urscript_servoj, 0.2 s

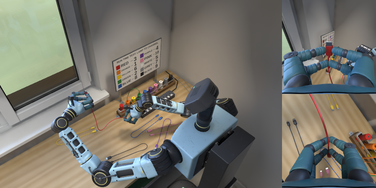R joints 47 -1 -50 96 29 -93 94, 496 109 154, 39 37 -85, 81 -57 13, 0, tips 18 -4 131, 19 7 132, -19 6 131, -19 -10 131. L joints 50 48 -4 78 123 -79 40, 565 295 441, 40 -92 0, -92 -40 0, 10, tips 19 13 108, 19 -13 108, -19 -6 109, -19 6 108. Torso joints 677. Base. Camera -286 624 1294, 56 -44 -70, -64 -77 -2
servoj([0.8142, -0.0255, -0.8730, 1.6837, 0.5099, -1.6268, 1.6491]) # right
rq_move(255) # right
set_thumb([0.018, -0.004, 0.131]) # right
set_index([0.019, 0.007, 0.132]) # right
set_middle([-0.019, 0.006, 0.131]) # right
set_ring([-0.019, -0.010, 0.131]) # right
servoj([0.8757, 0.8449, -0.0704, 1.3528, 2.1549, -1.3706, 0.6902]) # left
rq_move(232) # left
set_thumb([0.019, 0.013, 0.108]) # left
set_index([0.019, -0.013, 0.108]) # left
set_middle([-0.019, -0.006, 0.109]) # left
set_ring([-0.019, 0.006, 0.108]) # left
set_torso([0.677])
set_base([0.000, 0.000, 0.0000])

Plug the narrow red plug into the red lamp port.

servoj([0.7642, 0.0156, -0.9136, 1.7718, 0.1804, -1.5331, 1.9667]) # right
set_thumb([0.018, 0.008, 0.125]) # right
set_index([0.019, -0.013, 0.122]) # right
set_middle([-0.019, -0.011, 0.123]) # right
set_ring([-0.019, 0.008, 0.123]) # right
servoj([0.8666, 0.8659, -0.1073, 1.3539, 2.0620, -1.1911, 0.6976]) # left
rq_move(255) # left
set_thumb([0.019, 0.012, 0.108]) # left
set_index([0.019, -0.011, 0.107]) # left
set_middle([-0.019, -0.003, 0.106]) # left
set_ring([-0.019, 0.003, 0.106]) # left
set_base([0.000, 0.000, 0.0003])
